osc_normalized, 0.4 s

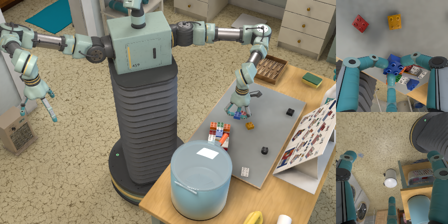R 321 -477 340, 0 0 -100, 0 100 0, 142, tips 0 -82 147, 71 41 147, -71 41 147. L 391 382 109, 4 -2 -100, 91 42 3, 29, tips 0 26 133, 14 -8 131, -20 -13 133. Base. Camera 1474 -262 1426, -66 18 -73, 28 96 -1

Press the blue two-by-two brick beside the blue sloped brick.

[0.000, -0.002, -0.001, 0.000, 0.000, 0.000, -1.00, 0.000, 0.000, 0.000, 0.000, 0.000, 0.000, 0.000, 0.000, 0.000, 0.116, -0.440, 0.011, -0.019, -0.013, 0.123, 0.81, 0.000, 0.000, 0.000, 0.000, 0.000, 0.000, 0.001, 0.008, -0.007, 0.000, 0.000, 0.000]
